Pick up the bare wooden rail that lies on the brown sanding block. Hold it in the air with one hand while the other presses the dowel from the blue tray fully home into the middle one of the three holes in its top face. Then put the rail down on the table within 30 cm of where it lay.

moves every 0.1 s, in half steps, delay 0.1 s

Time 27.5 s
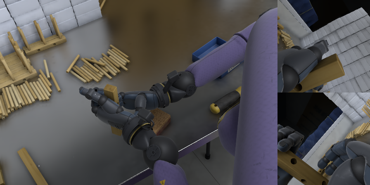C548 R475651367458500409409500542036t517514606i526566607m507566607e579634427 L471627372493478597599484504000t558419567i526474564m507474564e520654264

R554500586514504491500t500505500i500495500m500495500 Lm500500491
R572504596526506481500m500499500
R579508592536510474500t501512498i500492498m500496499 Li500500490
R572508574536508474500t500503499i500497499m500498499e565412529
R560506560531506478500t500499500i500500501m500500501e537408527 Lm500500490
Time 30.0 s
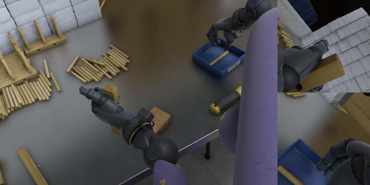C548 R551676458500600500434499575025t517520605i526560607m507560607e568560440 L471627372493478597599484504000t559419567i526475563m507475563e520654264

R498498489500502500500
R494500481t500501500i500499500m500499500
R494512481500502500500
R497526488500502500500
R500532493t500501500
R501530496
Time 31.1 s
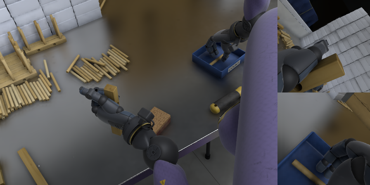C548 R550686455500600500435499576022t517521605i526559607m507559607e569569442 L471627372493478597599484504000t559419567i526475563m507475563e520654264

R501498498e491504499
R501504498
R501508498
R502508497
R502508497
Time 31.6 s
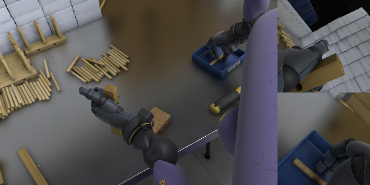C548 R549687455500600501435499576022t517521605i526559607m507559607e568570442 L471627372493478597599484504000t559419567i526475563m507475563e519654264

R501496498
hold
hold
hold
hold
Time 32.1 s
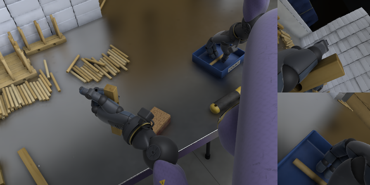C548 R549687455500600500435499576022t517521605i526559607m507559607e568570442 L471627372493478597599484504000t559419567i526475563m507475563e519654264

hold
Rt500504500i500495500m500495500
R502496497
Rt500504500i500495500m500495500
Rt500504500i500495500m500495500
Ri500495500m500495500
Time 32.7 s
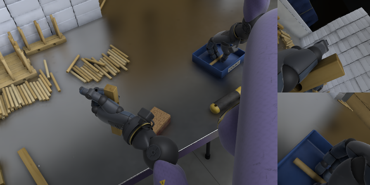C548 R550687455500600500435500576013t517525605i526554607m507554607e568570442 L471627372493478597599484504000t559419567i526475563m507475563e519654264

Rt500504500i500495500m500495500
Rt500504500i500494500m500494500
Rt500500501i500494500m500494500
Rt500502499i500498499m500499499
Rt500503499
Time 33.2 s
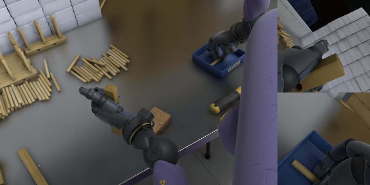C548 R550687455500600500435499576005t517526606i526547607m507547607e568570442 L471627372493478597599484504000t559419567i526475563m507475563e519654264

hold
Rt500504499
hold
hold
hold
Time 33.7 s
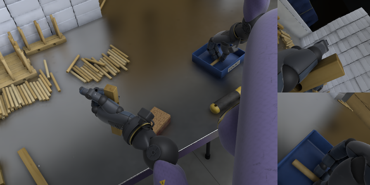C548 R550687455500600500435500576005t517528606i526549607m507549607e568570442 L471627372493478597599484504000t559419567i526475563m507475563e519654264

hold
R501498498500494500500
R501498498500488500500
R504498498500476500500
R504496498500466500500
R504496498500458500500
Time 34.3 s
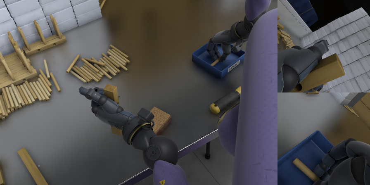C548 R550687455500600500426500567005t517528606i526549607m507549607e570570443 L471627372493478597599484504000t559419567i526475563m507475563e519654264

R506498499500454500500
R506496499500454500500e509502501
R504496498500456500500
R501496498500460500500
R504498498500468500500
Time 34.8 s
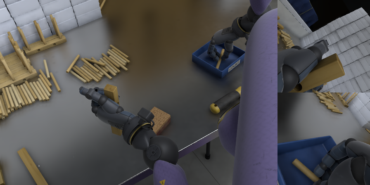C548 R551687455500600500404500529005t517528606i526549607m507549607e574570443 L471627372493478597599484504000t559419567i526475563m507475563e519654264

R504498498500478500500
R502496497500486500500
R501496498t500501500i500499500
Rt500499500i500501500m500501500
Rt500497500i500504500m500504500
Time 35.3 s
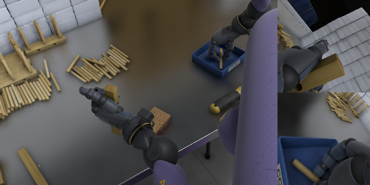C548 R551687455500600500402500517005t517528606i526549607m507549607e574570443 L471627372493478597599484504000t559419567i526475563m507475563e519654264

Rt500495500i500506500m500506500
Rt500493500i500508500m500508500
Rt500497500
hold
hold
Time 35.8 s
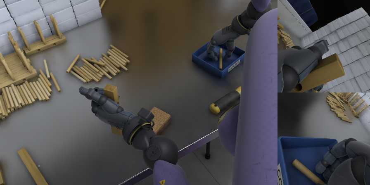C548 R551687455500600500402500517020t517522606i526558607m507558607e574571443 L471627372493478597599484504000t559419567i526475563m507475563e519654264

hold
Rt500498500i500502500m500502500
R501492498
R501488498
Re514496501
Re538498502
Re549504503
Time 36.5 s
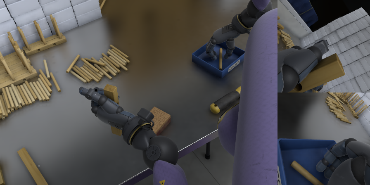C548 R551686455500600500402500517023t516521606i526560607m507560607e575569443 L471627372493478597599484504000t559419567i526475563m507475563e519654264

Re543504502
Re542504500
Re540504499
Re536504498
Re536508498
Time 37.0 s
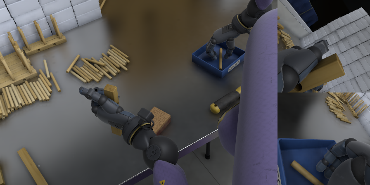C548 R551686455500600500402500517024t516521606i526560607m507560607e586570443 L471627372493478597599484504000t559419567i526475563m507475563e519654264

R501496498e531506498
Re528510498
Re527506497
Re524508498
Re521510498
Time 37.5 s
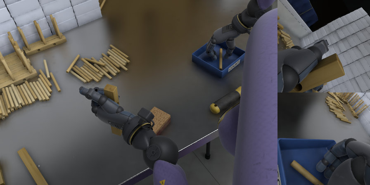C548 R551686455500600500402500517024t516521606i526560607m507560607e594572443 L471627372493478597599484504000t559419567i526475563m507475563e519654264

Re522506496
Re520508497
R502496497e520510497
Re520508497
hold
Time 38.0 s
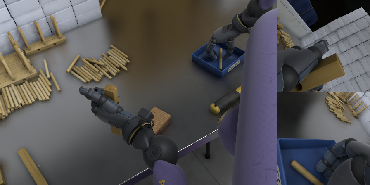C548 R551685455500600500401500517024t516521606i526560607m507560607e601574442 L471627372493478597599484504000t559419567i526475563m507475563e519654264

Re514510498
hold
Re518508496
hold
Re515510496
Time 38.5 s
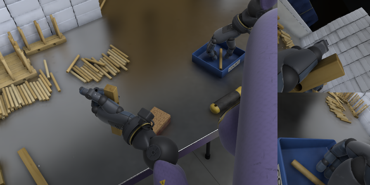C548 R551686455500600500401500517024t516521606i526560607m507560607e604575441 L471627372493478597599484504000t559419567i526475563m507475563e519654264

hold
Re515510496
R502498497
Re515512496
hold
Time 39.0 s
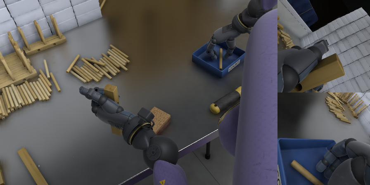C548 R551686455501600500401500517024t516521606i526560607m507560607e608577440 L471627372493478597599484504000t559419567i526475563m507475563e519654264

Re512510497
hold
Re510510497
hold
Re507508497
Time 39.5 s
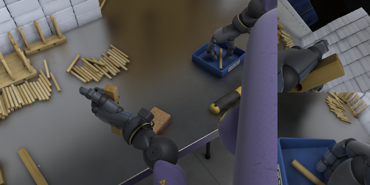C548 R551686455500600500401500517024t516521606i526560607m507560607e611579439 L471627372493478597599484504000t559419567i526475563m507475563e519654264

hold
Re507508497
hold
hold
R502498497e507506497
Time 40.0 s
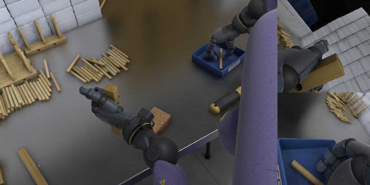C548 R551685455500600501401500517024t516521606i526560607m507560607e613580438 L471627372493478597599484504000t559419567i526475563m507475563e519654264

R502494497500504500500t500490500i500510500m500510500
R501490498500514503500t500478500i500522500m500521500
R501488496500522500500t501476500i500526500m500525500
R499488494500528500500t500481500m500519500
R501492496500532500500t500489499e544542473
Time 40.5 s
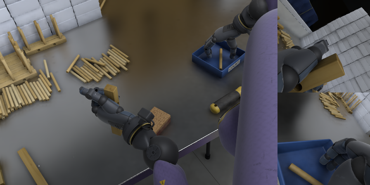C548 R551684455500600501404500528066t517500606i526582607m507582607e619584435 L471627372493478597599484504000t559419567i526475563m507475563e519654264

R500496497502536501500e535542476
R500498497502536501500
R498498496502546501500e521542478
R497496498502560501500
R498496499502564501500e504542488
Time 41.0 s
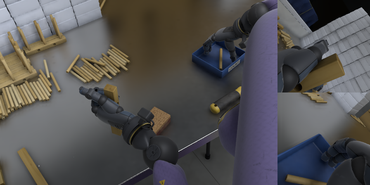C548 R550684455500600502426499567079t516492605i526588607m507588607e630598426 L471627372493478597599484504000t559419567i526475563m507475563e519654264

R501496498500560500500e472498522
R501496498500554500500e451466544
R498498499502558501500e430462553
R500496497502566501500e418466552
R501496498502566501500
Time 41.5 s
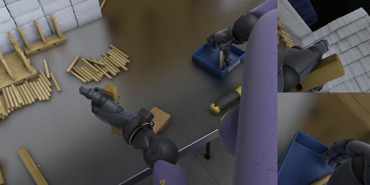C548 R550684455500600503466498594079t516492605i526588607m507588607e621595433 L471627372493478597599484504000t559419567i526475563m507475563e519654264

R501496498500558500500e423480536
R501496498500544500500
R501496498500528500500
R501496498502514501500
Rt500498500i500503500m500503500
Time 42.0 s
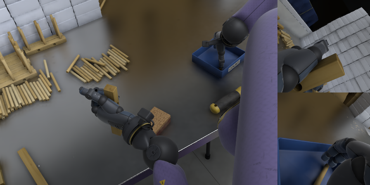C548 R550683455500600503507497600079t516492605i526588607m507588607e605590441 L471627372493478597599484504000t559419567i526475563m507475563e519654264

Rt500489495i500515493m500515493
Rt501484491i500517491m500516492
Ri500513493m500513493
hold
Rt499496498
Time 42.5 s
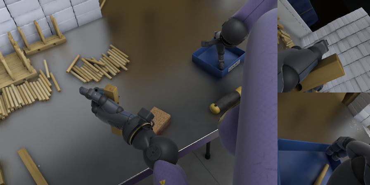C548 R550683455500600503507497600083t517478597i526604599m507604599e604590441 L471627372493478597599484504000t559419567i526475563m507475563e519654264

hold
Rt500499499
hold
hold
R501502498
R501508498
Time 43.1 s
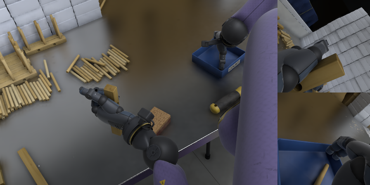C548 R550684455500600503507497600083t517476596i526605599m507605599e604590441 L471627372493478597599484504000t559419567i526475563m507475563e519654264

R501514498
R503518500
R501514498
R501508498
hold
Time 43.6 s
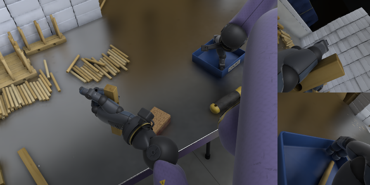C548 R550688455500600503507497600083t517476596i526605599m507605599e599590443 L471627372493478597599484504000t559419567i526475563m507475563e519654264

hold
Rt500503502i500494504m500494504
Rt500505503
Ri500494503m500494503
Ri500495503m500495503
Rt500502501
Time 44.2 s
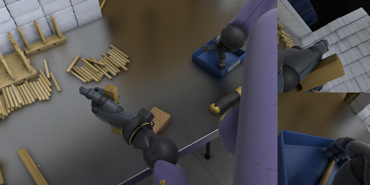C548 R550688455500600503507497600083t517479599i526599602m507599602e598590443 L471627372493478597599484504000t559419567i526475563m507475563e519654264

Rt500503501
Rt500501500i500499500m500499500
Rt500502501i500497500m500498500
hold
Rt499503501i500495501m500497501
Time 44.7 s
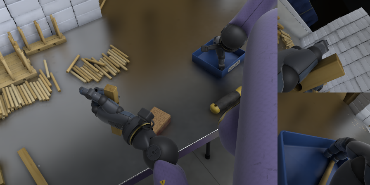C548 R550688455500600503507497600083t517481600i526597604m507597604e598590443 L471627372493478597599484504000t559419567i526475563m507475563e519654264

Rt499503501
Ri500495502
Rm500497501
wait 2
R502496497
R502492497498500499500
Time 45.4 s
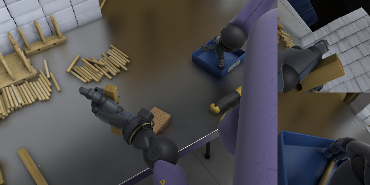C548 R550688455500600503507497600083t517482600i526597604m507597604e598590443 L471627372493478597599484504000t559419567i526475563m507475563e519654264

R501486498490496500500
R500478497479492502500e549494491
R501474496470490503500e555490485
R502474497468488504500e547488487
R497476493469488505500e535490488
